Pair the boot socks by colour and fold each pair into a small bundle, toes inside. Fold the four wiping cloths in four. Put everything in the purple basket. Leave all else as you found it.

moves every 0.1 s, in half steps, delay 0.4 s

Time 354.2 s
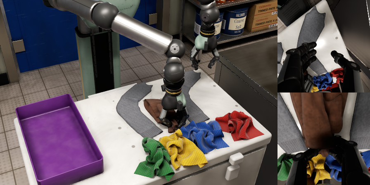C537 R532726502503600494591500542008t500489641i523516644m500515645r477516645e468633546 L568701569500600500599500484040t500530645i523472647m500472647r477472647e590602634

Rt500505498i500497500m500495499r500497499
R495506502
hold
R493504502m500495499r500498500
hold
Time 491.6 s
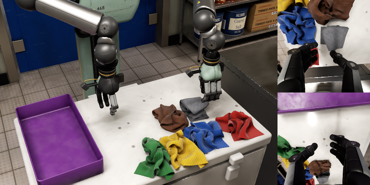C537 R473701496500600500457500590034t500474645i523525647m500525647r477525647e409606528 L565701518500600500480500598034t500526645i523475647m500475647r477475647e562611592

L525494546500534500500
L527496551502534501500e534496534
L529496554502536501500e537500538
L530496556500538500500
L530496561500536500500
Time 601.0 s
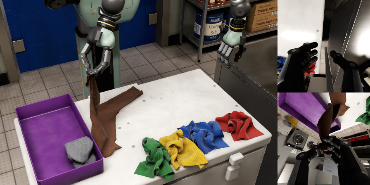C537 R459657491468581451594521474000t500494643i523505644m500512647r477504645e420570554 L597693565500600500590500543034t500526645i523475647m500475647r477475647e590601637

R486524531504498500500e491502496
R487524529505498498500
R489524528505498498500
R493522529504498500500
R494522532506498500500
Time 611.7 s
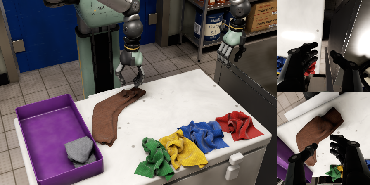C537 R489704540494599491598507517034t500474645i523525647m500525647r477525647e433590540 L597693565500600500590500543034t500526645i523475647m500475647r477475647e590601637

R469492436508464497500e457532479
R473494442505464498500e470528484
R477496448503464499500e482524486
R479498453500462500500e493516491
R481500454498462499500e497516492
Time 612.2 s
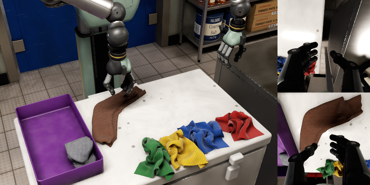C537 R479700518500600499586501552034t500473645i523525647m500525647r477525647e412595533 L597693565500600500590500543034t500526645i523475647m500475647r477475647e590601637

R482498457498464499500e497516492
R482498457500464500500
R482498457500462500500
R484498459498464499500e506510496
R485498460498464499500e503518493
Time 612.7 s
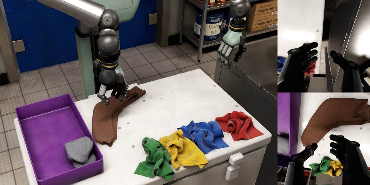C537 R474699506501600500566500575034t500473645i523525647m500525647r477525647e408599531 L597693566500600500590500543034t500526645i523475647m500475647r477475647e590601637

R485500462500464500500e508514495
R485498462500462500500e510512495
R487498463498462499500e511516494
R490500466498464499500
R490500466500464500500
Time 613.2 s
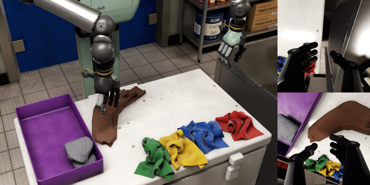C537 R469699493500600500534500594034t500473645i523525647m500525647r477525647e408602529 L597693565500600500590500543034t500526645i523475647m500475647r477475647e590601637

R491498469500464500500e519510496
R493498469498462499500e517516494
R493498474498464499500
R496498483500478500500
hold
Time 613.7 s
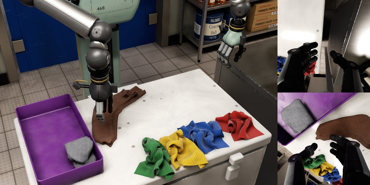C537 R467699483500600500499500600034t500473645i523525647m500525647r477525647e410604528 L597693565500600500590500543034t500526645i523475647m500475647r477475647e590601637

hold
hold
hold
R500524511t500498500i500502500m500502500r500502500
R503548520502502501500
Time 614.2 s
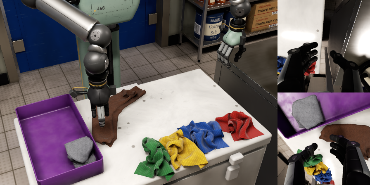C537 R466699479500600500483500599034t500473645i523525647m500525647r477525647e412605528 L597693565500600500590500543034t500526645i523475647m500475647r477475647e590601637

R504556523i500502500
R505550521503502499500
R502544518503502499500e501542487
R501540515e502542488
R498534510502502501500
R500530506
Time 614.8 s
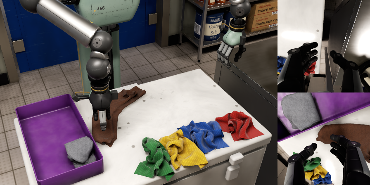C537 R467708482500600501484499599037t500472645i523526647m500527647r477526647e412609527 L597693565500600500590500543034t500526645i523475647m500475647r477475647e590601637

R500528506
R499524504
R497520503
R497518503
R497514503
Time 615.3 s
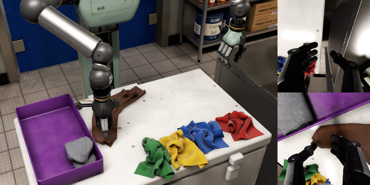C537 R468718485499600503485497599037t500472645i523527647m500527647r477526647e412617524 L597693565500600500590500543034t500526645i523475647m500475647r477475647e590601637

R497510501
R497506501
hold
hold
hold
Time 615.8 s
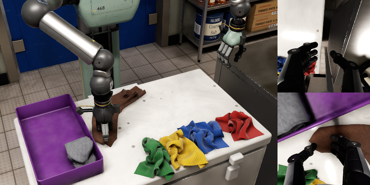C537 R468724486499600503485497599037t500472645i523527647m500527647r477526647e413621524 L597693565500600500590500543034t500526645i523475647m500475647r477475647e590601637

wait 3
R499502502
R499504502
R497506501
R497504501
hold
R497504503
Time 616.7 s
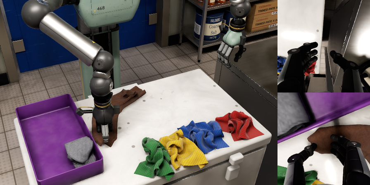C537 R468725486500600503485497599037t500472645i523527647m500527647r477526647e413621524 L597693565500600500590500543034t500526645i523475647m500475647r477475647e590601637

Rt500499501r500501500
R497504503t500500501i500499500m500499500r500499500
R498506506t500504499i500497499m500497499r500497499
Rt500509498i500495499m500495499r500494499
R495504507t500511497i500494499m500494499r500493498
R495504507i500495499
Rt500507498i500495499m500495499r500495499
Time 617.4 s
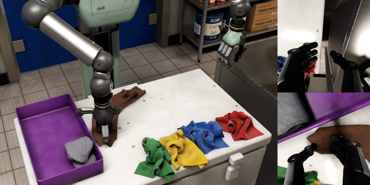C537 R468726486500600503485497599037t500472645i523527647m500527647r477527647e413622524 L597693566500600500590500543034t500526645i523475647m500475647r477475647e590601637

R498502506i500496500r500496500
R497504507t500504500i500496500m500496500r500496500
Rt500503500
R495504507t500503500i500497500m500497500r500497500
Rt500503500i500497500m500497500r500497500
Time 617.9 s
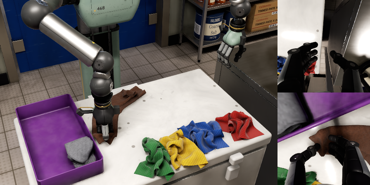C537 R468726487500600503485497599021t500482642i523521645m500521645r477520645e412622524 L597693566500600500590500543034t500526645i523475647m500475647r477475647e590601637

R498504506t500503500i500497500
R498504506t500503500m500498500r500498500
R495504507t500503500i500497500m500497500r500498500
R495504507t500503500r500498500
R497504507i500498500r500498500
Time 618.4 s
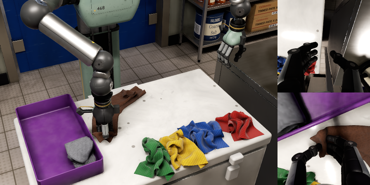C537 R468726488500600503485497599011t500487642i523516645m500516645r477514645e411622524 L597693566500600500590500543034t500526645i523475647m500475647r477475647e590601637

Rt500503499i500498500m500498500r500498500
R495504507t500504499i500498500m500497500
R495504507
R497506507r500499500
Ri500499500
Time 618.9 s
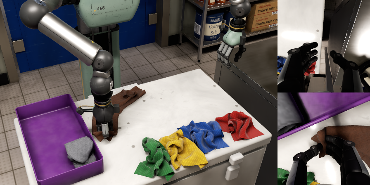C537 R467726489500600503485497599007t500489642i523512645m500513645r477511644e411622524 L597693566500600500590500543034t500526645i523475647m500475647r477475647e590601637

R496504505t500504499r500499501
Ri500499500
hold
Ri500498500m500497500r500499500
Rt500505499
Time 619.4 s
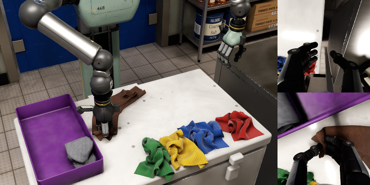C537 R467726490500600503485497599005t500489642i523511645m500512645r477509644e410622524 L597693566500600500590500543034t500526645i523475647m500475647r477475647e590601637

Rm500496499r500499500
Ri500498500r500498500
Rm500496499
R497498501t500505498
R497494503t500506498i500497499m500495499
R498492506
R500486506r500498499
R500480506m500494498
R500478506500502500500
R499478508498504499500
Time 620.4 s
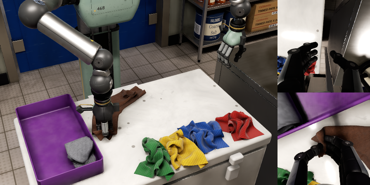C537 R467726490499600503485497599005t500490643i523510645m500513646r477508645e410621524 L597693565500600500590500543034t500526645i523475647m500475647r477475647e590601637

R500476511498506499500
R501474513498508499500
R505472515498508499500
R504470517498506499500
R505470519497506501500
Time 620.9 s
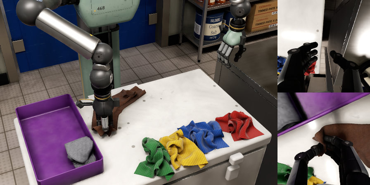C537 R468720492500600502488498599004t500491643i523509645m500513646r477507645e408618524 L597693565500600500590500543034t500526645i523475647m500475647r477475647e590601637

R504476517
R501488509500502500500
hold
hold
hold
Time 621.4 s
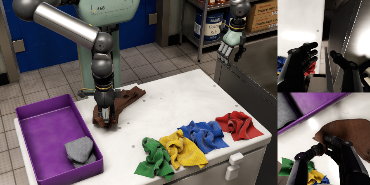C537 R469713495500600500493500600004t500491643i523509645m500513646r477507645e406615525 L597693565500600500590500543034t500526645i523475647m500475647r477475647e590601637

hold
R501484515500506500500
R503470525500512500500
R506464530498516499500
R505468532498516499500
R507472533500516500500
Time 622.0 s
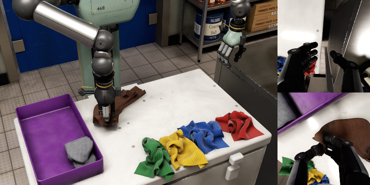C537 R469713496500600501494499600004t500491643i523509645m500513646r477507645e406614525 L597693565500600500590500543034t500526645i523475647m500475647r477475647e590601637

R507478531500514500500e505486504
R509482533497516501500e510478506
R510486536497516501500e514474508
R510488540497518501500e514478508
R509488542495518502500e513488505
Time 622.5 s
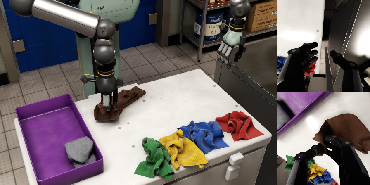C537 R471704504500600500509500600004t500491643i523509645m500513646r477507645e404610526 L597693566500600500590500543034t500526645i523475647m500475647r477475647e590601637

R510490540495518502500i500498500e516494502
R513492539496518500500e519484505
R512496541496518500500e526476510
R512498541495518502500t500506498r500498500
R512502541494516504500m500493498
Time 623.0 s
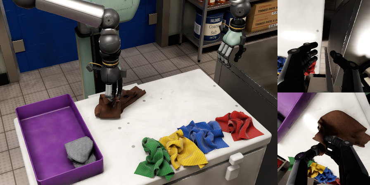C537 R474701513499600497523504597004t500491643i523509645m500513646r477507645e406605528 L597693566500600500590500543034t500526645i523475647m500475647r477475647e590601637

R512506541494516504500i500498499
R512510541493516502500
R512512541493516502500i500497499e542492508
R511514538495516502500e548482514
R511514538495518502500m500492498r500498500e547490512
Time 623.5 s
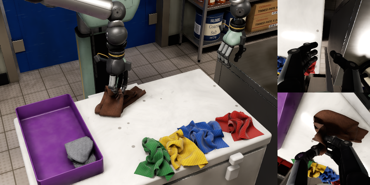C537 R478701524496600492539509592004t500491643i523508645m500513647r477506645e412601530 L597693566500600500590500543034t500526645i523475647m500475647r477475647e590601637

R510514534494516504500
R509516531494514504500t500506497
R510518530494514504500t500507497m500492497
R507520531494514504500
R508522529494512504500e550504515
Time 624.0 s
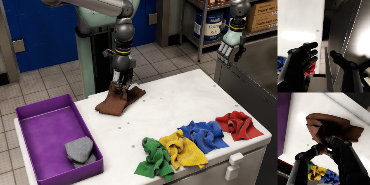C537 R482704534492599487552515584004t500491643i523507645m500513647r477506645e423599532 L597693566500600500590500543034t500526645i523475647m500475647r477475647e590601637

R509524527494512504500e552494522
R508524524494512504500e550504519
R505522521494512504500e542514512
R502520516497510503500e533516509
R502520511497508501500
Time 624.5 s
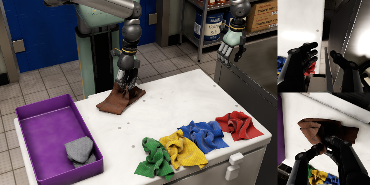C537 R485710542486598483562522576003t500491643i523507645m500513647r477505645e435601534 L597693565500600500590500543034t500526645i523475647m500475647r477475647e590601637

R502518511
R501516509500504500500
R500514506500504500500
R500514504500504500500
hold
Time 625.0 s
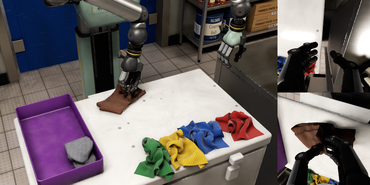C537 R487716547481596481568527568003t500491643i523507645m500513647r477505645e446603538 L597693566500600500590500543034t500526645i523475647m500475647r477475647e590601637

hold
hold
hold
hold
hold
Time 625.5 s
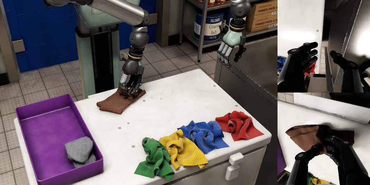C537 R488720548480596481570528566003t500491643i523507645m500513647r477505645e448606538 L597693566500600500590500543034t500526645i523475647m500475647r477475647e590601637

Rr500499499
Rt500501499i500502500m500497498r500503500
Rt500492501i500510501m500504499r500512501
Rt500485502i500515502m500510500r500517502
Rt500484502i500514501m500510500r500515501
Rt500489501
Ri500504500r500504500
Rt500498500i500501500m500501500
hold
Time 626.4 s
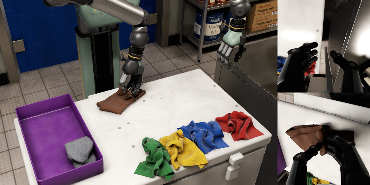C537 R488720548480596481570528566021t500481645i523519647m500520647r477519647e448606538 L597693566500600500590500543034t500526645i523475647m500475647r477475647e590601637

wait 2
R499484504501500498500
R501468509503500497500
R502460507504500495500
R500464504504500495500
R499466504504500495500
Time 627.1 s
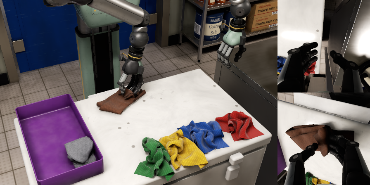C537 R488720548480596481570528566030t500475645i523523647m500523647r477523646e448606538 L597693566500600500590500543034t500526645i523475647m500475647r477475647e590601637

R497470501504498495500t500499500i500502500m500502500r500502500
R496474499504496495500t500497500i500503500m500503500r500503500
R494476498504496495500r500503500
R486478492506494496500
R480478486506494496500
